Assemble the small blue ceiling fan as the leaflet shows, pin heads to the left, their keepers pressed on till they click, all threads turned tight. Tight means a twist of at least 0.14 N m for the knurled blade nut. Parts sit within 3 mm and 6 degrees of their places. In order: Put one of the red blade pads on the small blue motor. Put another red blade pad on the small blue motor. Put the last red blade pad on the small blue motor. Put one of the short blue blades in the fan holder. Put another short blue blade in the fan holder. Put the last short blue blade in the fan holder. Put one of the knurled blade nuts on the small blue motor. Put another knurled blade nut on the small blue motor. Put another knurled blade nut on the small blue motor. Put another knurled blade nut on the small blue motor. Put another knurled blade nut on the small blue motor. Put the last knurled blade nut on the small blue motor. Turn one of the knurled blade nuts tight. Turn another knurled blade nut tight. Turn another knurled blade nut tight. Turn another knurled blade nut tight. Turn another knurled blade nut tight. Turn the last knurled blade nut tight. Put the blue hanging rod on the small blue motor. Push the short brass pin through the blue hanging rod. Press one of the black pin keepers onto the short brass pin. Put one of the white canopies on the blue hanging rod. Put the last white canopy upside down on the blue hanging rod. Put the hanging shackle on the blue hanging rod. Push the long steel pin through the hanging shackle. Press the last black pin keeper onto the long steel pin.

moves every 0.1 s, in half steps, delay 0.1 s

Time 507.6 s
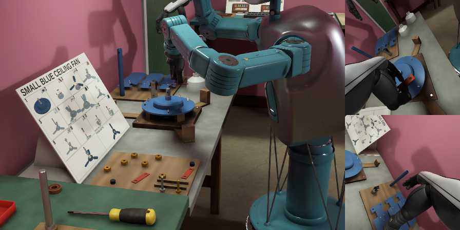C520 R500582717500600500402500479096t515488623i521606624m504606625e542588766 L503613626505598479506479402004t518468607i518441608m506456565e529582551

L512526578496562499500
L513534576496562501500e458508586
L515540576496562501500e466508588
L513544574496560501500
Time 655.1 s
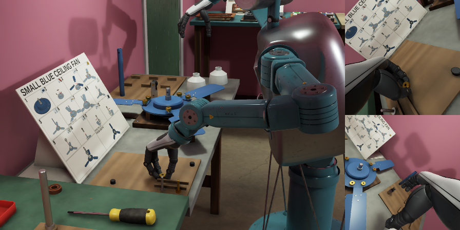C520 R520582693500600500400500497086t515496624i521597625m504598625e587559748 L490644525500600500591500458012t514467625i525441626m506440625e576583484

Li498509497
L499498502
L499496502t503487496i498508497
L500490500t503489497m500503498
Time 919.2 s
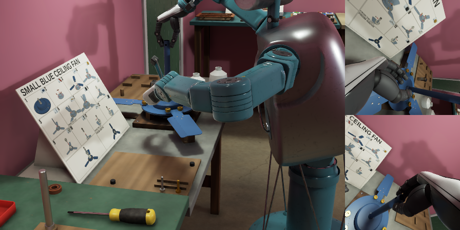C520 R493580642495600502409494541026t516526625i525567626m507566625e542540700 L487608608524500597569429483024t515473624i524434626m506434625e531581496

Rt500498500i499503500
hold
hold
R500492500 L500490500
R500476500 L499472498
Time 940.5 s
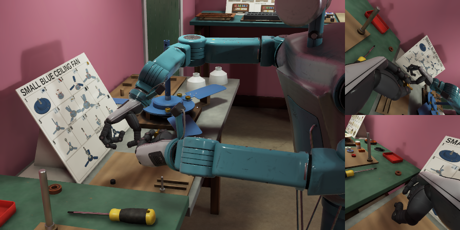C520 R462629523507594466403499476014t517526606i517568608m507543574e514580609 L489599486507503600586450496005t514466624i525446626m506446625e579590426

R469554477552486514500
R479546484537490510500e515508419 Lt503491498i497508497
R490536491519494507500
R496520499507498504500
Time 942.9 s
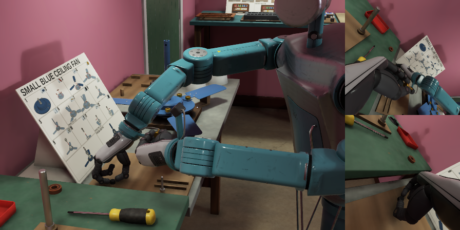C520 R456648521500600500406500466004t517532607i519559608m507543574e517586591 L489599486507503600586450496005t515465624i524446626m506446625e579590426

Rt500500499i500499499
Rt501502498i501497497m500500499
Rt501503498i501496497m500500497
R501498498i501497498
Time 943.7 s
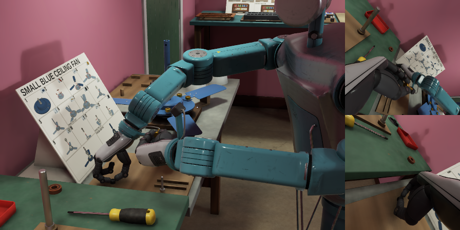C520 R456646521500600500406500466002t518533606i518557608m507543569e517588591 L489599486507503600586450496005t515465624i524446626m506446625e579590426

R500476500m500500497
R500476500
R500480500m500500497
R500488500
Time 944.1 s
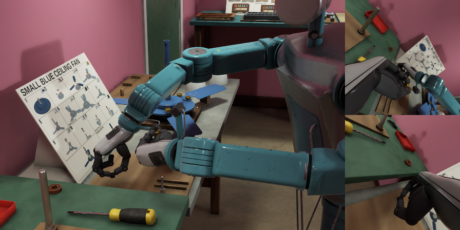C520 R456641520500600500406500466002t518534606i519557608m507543566e517585592 L489599486507503600586450496005t515465624i524446626m506446625e579590426

hold
Rm500501499
hold
R502498501
R510488509 L499506502500496500500
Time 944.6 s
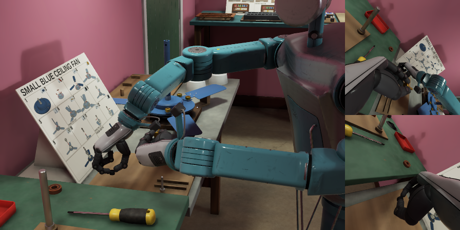C520 R456640520500600500406500466002t518534606i519557608m507544564e517585592 L489599486507503600586450496005t515465624i524446626m506446625e579590426

R520476518500502500500 L497510505500494500500
R538466529500504500500 L497512505500492500500
R553462541500508500500 L498514506502490501500
R563456550500508500500e492458570 L498516508502490501500
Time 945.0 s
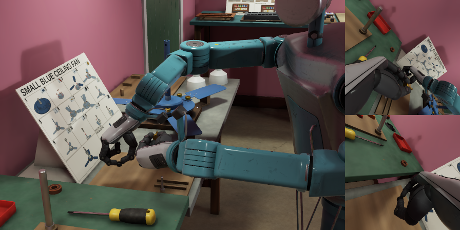C520 R465633528499600499405499470002t518534606i519557608m507544564e514580603 L488602487500502600587450501005t515465624i524446626m506446625e581591425

R567454551501508498500 L495516509502490501500
R569452553502510499500 L496516507500488500500
R571452554501510498500 L496516507500488500500
R571452554501508498500 L496516507502488501500
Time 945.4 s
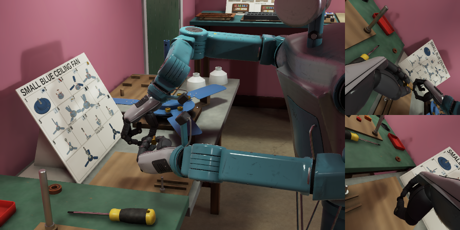C520 R478624538499600499403499476002t518534606i519557608m507544564e514572617 L487605489493502600586450507005t515465624i524446626m506446625e582592425

R569454553501508496500e511466551 L495516509502488499500
R562456547503508497500e513462543 L498512508502492501500
R555462542502508499500 L498508506500494500500
R541472532 L499510504500494500500
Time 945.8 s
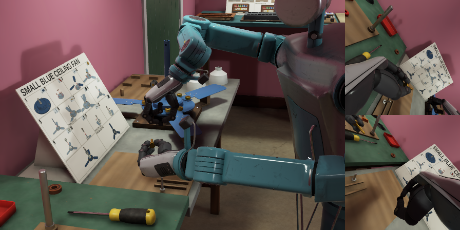C520 R492614549499600500402499481002t518534606i519557608m507544564e517565627 L486608490485501599586450513005t515465624i524446626m506446625e583593424

R527482522501504498500 L497510503502494501500
R514490510
L499502502500498500500
hold
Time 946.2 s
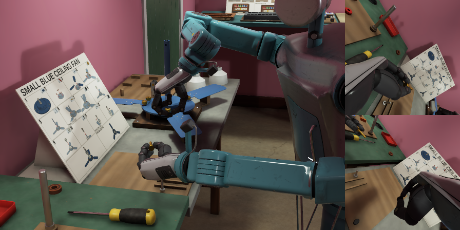C520 R495612551500600500401500483002t518534606i519557608m507544564e518564629 L485609491483500599585450514005t515465624i524446626m506446625e583593424

R500500500
B500499499
B497493491
B491483477
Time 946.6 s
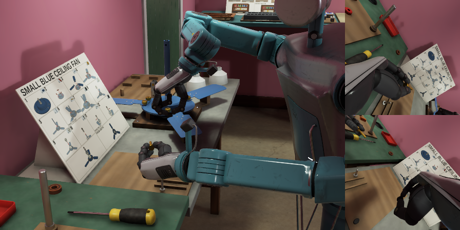C520 R495612555500600500401500485002t518534606i519557608m507544564e519564632 L484609495485500599586450513005t515465624i524446626m506446625e582593426

B484471461
B479461448
B475455439
B473452433
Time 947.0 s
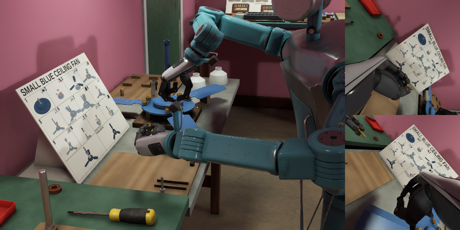C520 R502612592500600500400500499002t518534606i519557608m507544564e537564665 L483609534499500600587450501005t515465624i524446626m506446625e569593452

B472452433
B473455437
B477460445
B483469456
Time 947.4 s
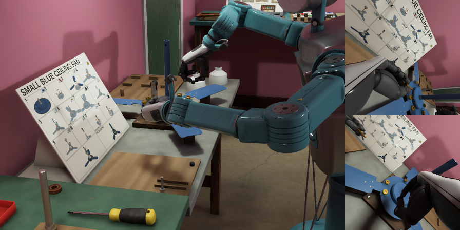C520 R520612639500600500402500518002t518534606i519557608m507544564e568564704 L490609586519500598585450484005t515465624i524446626m506446625e558593489

B489479470
B495491486
hold
hold
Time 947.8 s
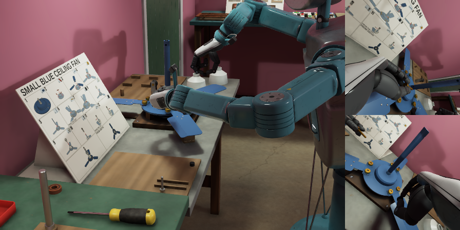C520 R526612651500600500403500524002t518534606i519557608m507544564e579564714 L493609600524500597584450479005t515465624i524446626m506446625e556593500

hold
hold
hold
Li497510496
hold
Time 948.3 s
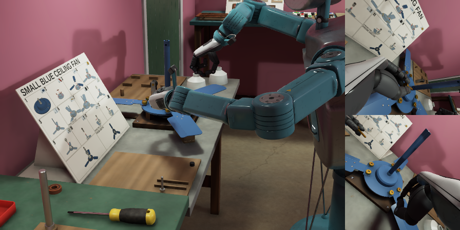C520 R526612651500600500403500524002t518534606i519557608m507544564e578564713 L493609599524500597584450479005t515465624i524446626m506446625e556593499

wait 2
R491504504485502502500 L497506510501500502500
R478508506469504506500 L494514521503500505500
R465514514452508508500 L492520529503500505500
R457520513437510510500 L492522529503500505500
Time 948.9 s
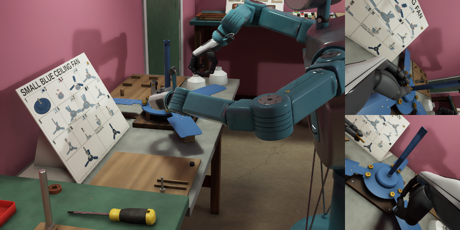C520 R523613651497599485403501526002t518534606i519557608m507544564e582570720 L492611602524499597585452479005t515465624i524446626m506446625e555596502

R453526514428510514500e549576557 L490526537504500507500
R450528516426512515500 L488532544506500510500
R448528515426512515500 L490534547506500510500
R449530513427512518500 L490532547506500510500
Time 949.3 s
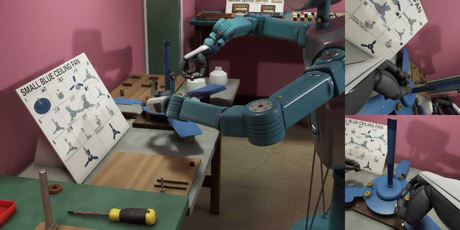C520 R512618652486578439405508531002t518534606i519557608m507544564e591587730 L490617611524498597588458477005t515466624i524446626m506446625e551603509

R449532511427512518500 L490530545504500509500
R450532509427512518500 L491530543504500507500
R452530508431510517500 L495520536505500505500
R459528499442510516500 L500512531
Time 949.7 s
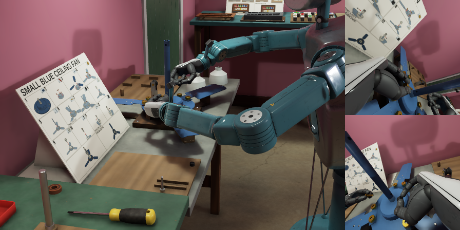C520 R501622653473535410407514533002t518534606i519557608m507544564e596605729 L488623620525496597590464475005t515466624i524446626m506446625e549612517

R471516484464506511500 L503504526
R482508473484504504500 L505504522
R491500479 L503500513
hold
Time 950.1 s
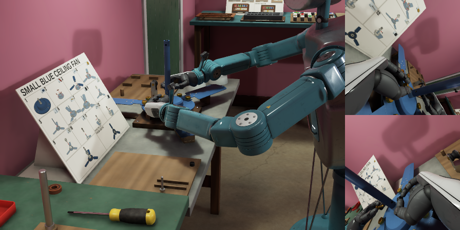C520 R495625649469513406407516533002t518534606i519557608m507544564e595615724 L488624625525495597590465475005t515466624i524446626m506446625e548612520

hold
hold
hold
hold
R499500498 L501500498
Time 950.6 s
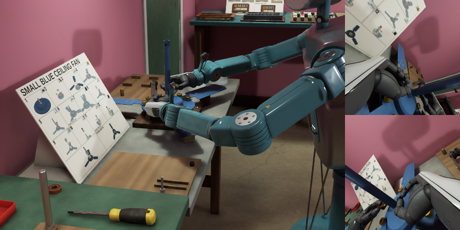C520 R495625649468513406407516533002t518534606i519557608m507544564e595615723 L488624626525495597590465475005t515466624i524446626m506446625e547612520

R499500496
hold
hold
hold
L502500509499502502500
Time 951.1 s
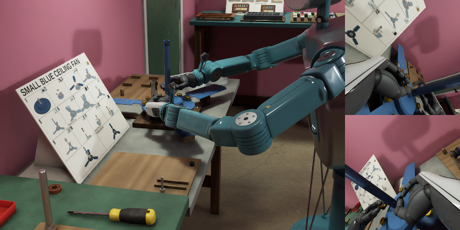C520 R495625649468513406407516533002t518534606i519557608m507544564e595616723 L488624625525495597590465475005t515466624i524446626m506446625e548612520

L502500517497502503500
L503500519
L504498516
L505500514
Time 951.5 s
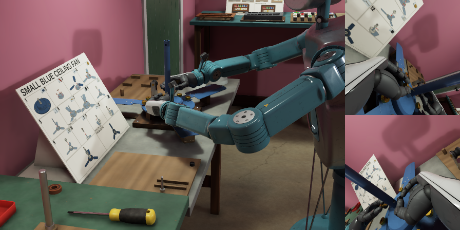C520 R495625649468513406407516533002t518534606i519557608m507544564e595616723 L489624629526497597591466475005t515466624i524446626m506446625e546612522

L503500511
L502500509
L502498507
hold
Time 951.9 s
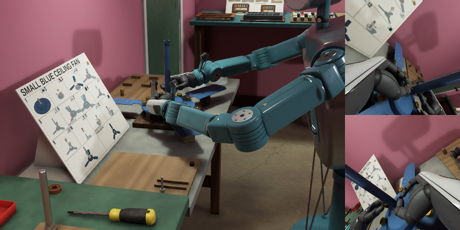C520 R495625649468513406407516533002t518534606i519557608m507544564e595616723 L490624631526497597591466475005t515466624i524446626m506446625e546611523

L500500500
hold
hold
L502500507
L505500514
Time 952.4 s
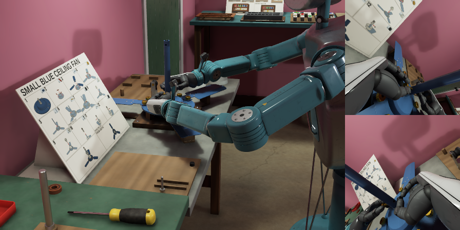C520 R495625649468513406407516533002t518534606i519557608m507544564e595616723 L490624631526497597591466475005t515466624i524446626m506446625e545611523

L506500516
L504500516
L504500516
L504500516
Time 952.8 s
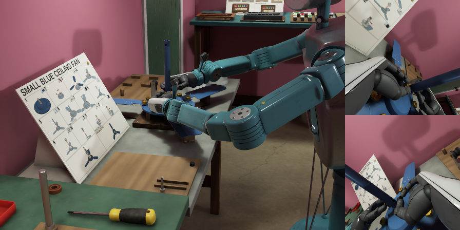C520 R495625649468513406407516533002t518534606i519557608m507544564e595616723 L491624635526497597591466475005t515466624i524446626m506446625e544611525

hold
L501500504
Lt503487496i497511496
hold
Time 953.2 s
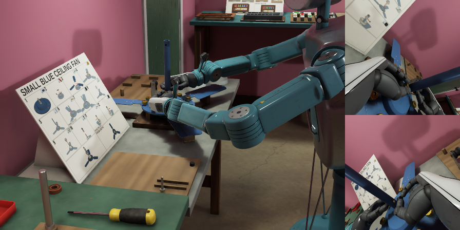C520 R495625649468513406407516533002t518534606i519557608m507544564e595616723 L491624636526497597591466475005t515466624i524446626m506446625e544610526

Lt502490497i498508497m500502500
Lt501497499i499503499m500501500
Lt500501500i500499500m500499500
Lt500501500i500498500m500498500
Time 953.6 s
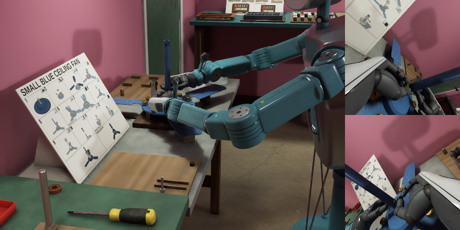C520 R495625649468513406407516533002t518534606i519557608m507544564e595616723 L491624636526497597591466475007t515468624i524446626m506446625e544610526

Lt500501500i500498500m500497500
Lt500502500i500498500m500496501
Lt500504500i500494499m500492501
Li500492499m500490501
